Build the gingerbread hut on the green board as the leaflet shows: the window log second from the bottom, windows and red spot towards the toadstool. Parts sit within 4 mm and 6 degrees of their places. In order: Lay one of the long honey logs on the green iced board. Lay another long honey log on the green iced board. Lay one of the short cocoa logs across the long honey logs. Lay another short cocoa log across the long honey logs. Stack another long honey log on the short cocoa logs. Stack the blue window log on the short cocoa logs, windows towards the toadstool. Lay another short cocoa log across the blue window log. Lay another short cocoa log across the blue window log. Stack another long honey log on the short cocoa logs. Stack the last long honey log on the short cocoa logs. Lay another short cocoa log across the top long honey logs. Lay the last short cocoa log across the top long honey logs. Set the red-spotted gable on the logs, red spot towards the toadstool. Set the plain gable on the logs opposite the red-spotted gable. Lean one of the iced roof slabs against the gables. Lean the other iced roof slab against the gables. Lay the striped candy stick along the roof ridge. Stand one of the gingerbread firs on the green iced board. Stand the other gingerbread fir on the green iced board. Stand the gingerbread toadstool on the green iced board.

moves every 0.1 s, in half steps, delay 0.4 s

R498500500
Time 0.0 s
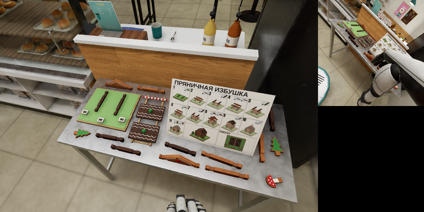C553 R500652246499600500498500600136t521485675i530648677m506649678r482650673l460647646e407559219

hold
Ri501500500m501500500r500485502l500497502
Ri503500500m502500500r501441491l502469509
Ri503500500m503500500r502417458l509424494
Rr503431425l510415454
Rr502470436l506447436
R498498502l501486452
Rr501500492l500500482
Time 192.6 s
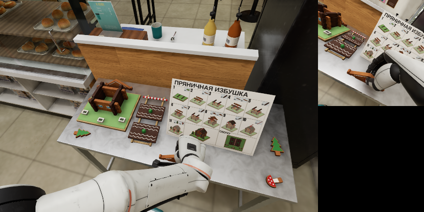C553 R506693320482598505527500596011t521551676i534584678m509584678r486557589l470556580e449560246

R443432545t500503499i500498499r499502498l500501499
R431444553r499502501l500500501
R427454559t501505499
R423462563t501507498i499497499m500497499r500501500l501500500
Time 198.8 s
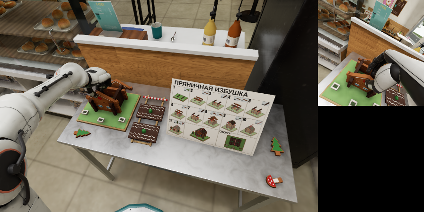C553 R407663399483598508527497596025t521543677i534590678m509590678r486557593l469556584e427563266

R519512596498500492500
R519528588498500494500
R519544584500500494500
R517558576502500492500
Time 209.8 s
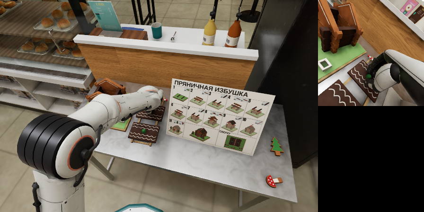C553 R471700391498600500497500600017t522548676i534587678m509587677r486557593l470556584e448572282

Rm499491497r500501496l500501497
Rr499501496l500501497
Rt501516494i499491497m500491496r499501496l500501497
R500496498l500501497
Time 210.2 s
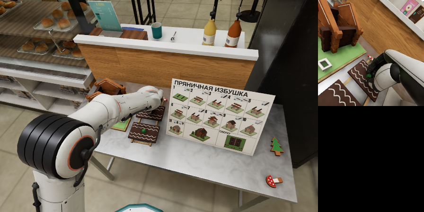C553 R471700391499600500497500600010t522553675i533583677m509584677r486557587l470557579e448572282

R500482498
R500464498500502500500r500502498l500501498
R498450500498512504500
R496448500496522508500
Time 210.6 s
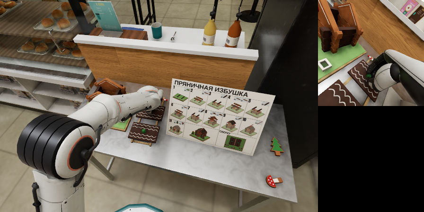C553 R471700391499600500497500600009t522553675i533583677m508583677r486558582l469558575e448572282

R494446502494528510500
R492450504492532512500
R488450506490536512500
R484454506490536512500
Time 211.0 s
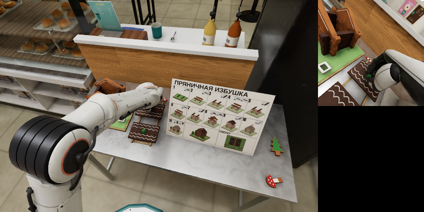C553 R471694391497600499501501600009t522553675i534583677m508583677r486560580l469560572e447570279

R480454506492534512500
R476456508492534512500
R472460508492534512500
R468462510492534512500
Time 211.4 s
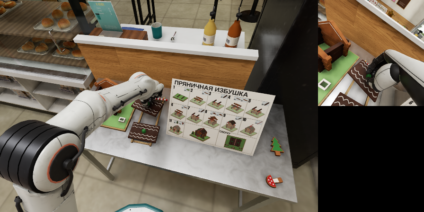C553 R469683392487599496524507597009t522553675i534583677m508583677r486560579l469560572e444568275

R466466510492534512500
R464468510492534514500
R462472513490534514500
R460476513490532514500
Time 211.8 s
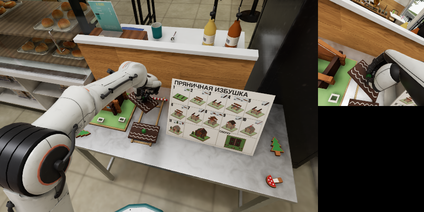C553 R463674394476597495548516586009t522553675i534583677m508583677r486560579l469560572e441567274

R460478513492532514500
R458480511492534514500
R458480511492534512500
R458480513492534512500
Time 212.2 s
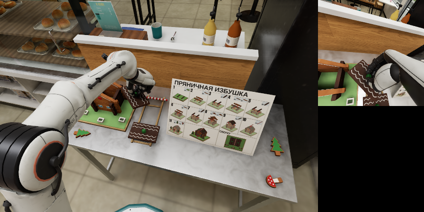C553 R455668397466594498567526569008t522553675i534583677m508583677r486560579l469560572e439567275

R458480513492534514500
R458484511492534514500
R456486511492534514500
R456490511492532514500
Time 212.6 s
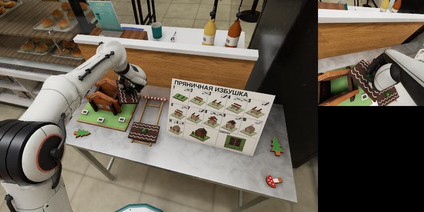C553 R446663400457590503579537549008t522553675i534583677m508583677r486560579l469560572e436569278

R456498513492530514500
R460506511494526512500
R472514506496516508500
R482516502498508504500
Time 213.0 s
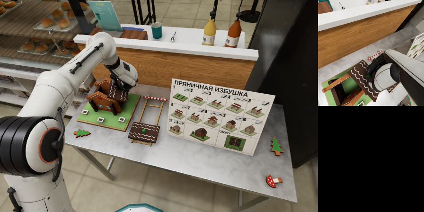C553 R436660403450586511585547524008t522553675i534583677m508583677r486560579l469560572e434571282

R492510500
hold
hold
R502496498
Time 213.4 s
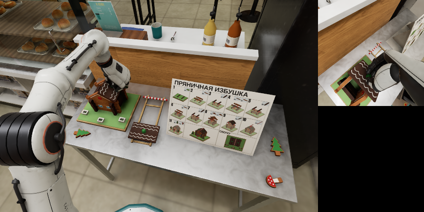C553 R427661406446582517584554505008t522553675i534583677m508583677r486560579l469560572e432573286

hold
hold
R502498498
hold
hold
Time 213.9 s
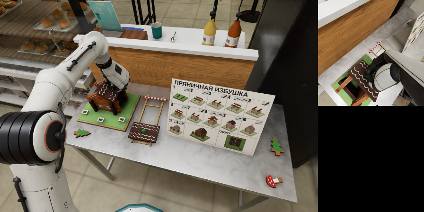C553 R426662407445582517584555504008t522553675i534583677m508583677r486560579l469560572e431574287

hold
R498500498500500498500
R494502498498500496500
R490508500
R490512500
R494512500
R498508498
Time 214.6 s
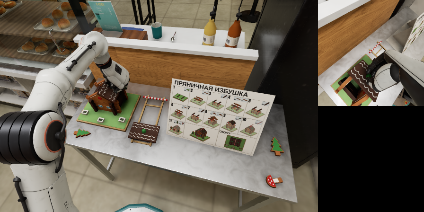C553 R426663407446582517584554504008t522553675i534583677m508583677r486560579l469560572e431574287

R500504498
hold
R502498498
hold
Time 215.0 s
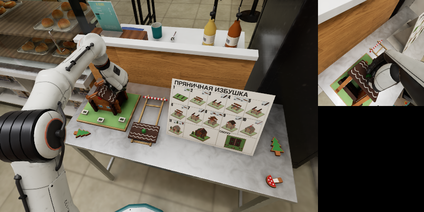C553 R424666407447583517584553503008t522553675i534583677m508583677r486560579l469560572e430575288

R502498498
Rt501515496i498490497m500490496r499501500
Rt501512497i498493498m500493497r500501500
Rt500504499i499498499m500498499
Rt500500499i500501500m500501500r500499500
Rt500499499i500501500m500501500
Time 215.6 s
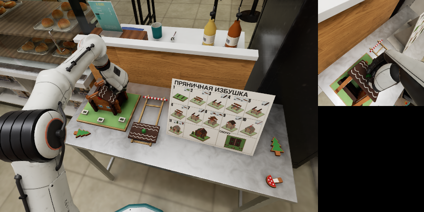C553 R424666407447583517584553503008t522553675i534583677m509583677r486560579l469560572e430575288

Rt500498500i500502500m500502500
Rt500499500
hold
hold
hold
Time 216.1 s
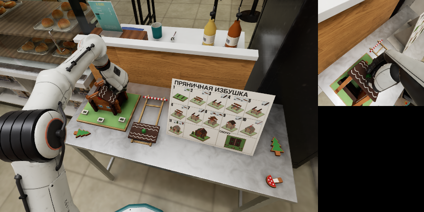C553 R424666407447583517584553503012t522551675i534585678m509585678r486560580l469560572e430575288

hold
hold
hold
Rr501500500l499500500
hold
hold
Rr499500500l501500500
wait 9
R508484496
R518470492t500498500i500502500m500502500
R534460480500502498500t500496500i500503500m500503500r500499502l501499502
R542466467498502494500t500494501i500504500m500504500r500499506l501499503
R545488451494506486500t500494501r500499505l501497508
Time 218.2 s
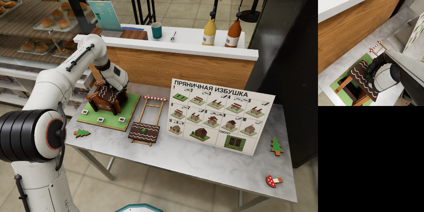C553 R424666407447583516584553503014t522551675i533586678m509586677r486560580l468560572e430575288

R547516437488510478500t500496501r500499509l501498504
R545534433486512472500i500501501l502496505
R541542433486512468500t500499501r500499506l501498504
R539544435486512466500
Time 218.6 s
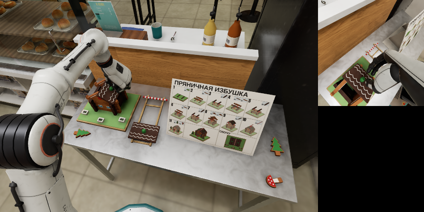C553 R432659402450585517586551502022t522546675i533589677m509590677r486559584l469558575e432572284

R539544435486512466500r500500502l500500502
R539544435486512466500t500499500l500501502
R539546433486512468500r500500501
R541548433488512472500
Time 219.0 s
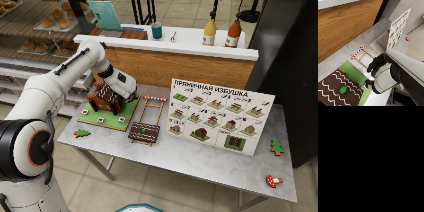C553 R443667388469594512594532490027t521542676i534591678m509591677r486557592l470554582e431569279

R541548435490510478500
R537548441492504486500
R533548448
R525544462
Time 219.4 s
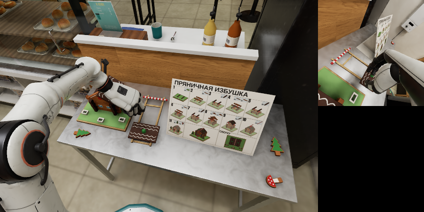C553 R453677374493600505598508479027t521542677i534591678m509591677r486557594l469555584e429568278

R518536476
R508530488
R504524492
hold
